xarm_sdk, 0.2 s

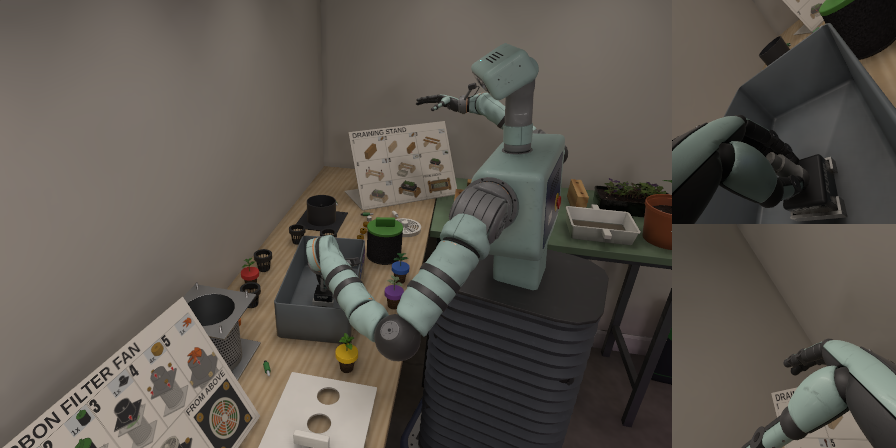R 442 -480 388, 62 77 -15, 78 -62 5, 81, tips 13 -10 103, 18 89 104, 3 90 105. L 436 238 61, -2 -13 -99, -74 67 -7, 10, tips 13 -28 104, 20 -51 105, 5 -52 105. Base. Camera -148 1176 829, 44 -76 -47, -87 -50 -1
right.set_servo_cartesian([442.0, -479.7, 388.4, 161.0, -81.1, 70.5])
right.set_gripper_position(850)
right.move_thumb(12.6, -10.3, 103.3)
right.move_index(17.8, 89.0, 104.3)
right.move_middle(3.4, 89.6, 105.3)
left.set_servo_cartesian([435.6, 238.1, 61.2, -175.8, -6.3, -132.5])
left.set_gripper_position(109)
left.move_thumb(12.6, -28.3, 103.7)
left.move_index(19.6, -50.5, 105.0)
left.move_middle(4.9, -51.9, 105.3)
base.move(0.0, 0.0, 0.0)

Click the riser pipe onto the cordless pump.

right.set_servo_cartesian([442.6, -479.5, 387.8, 161.1, -81.1, 70.3])
left.set_servo_cartesian([435.2, 238.1, 62.0, -175.9, -6.4, -132.4])
left.set_gripper_position(2)
left.move_thumb(14.5, -47.5, 96.4)
left.move_index(18.0, -41.7, 101.9)
left.move_middle(4.7, -41.9, 100.8)
base.move(-0.1, 0.0, 0.0)
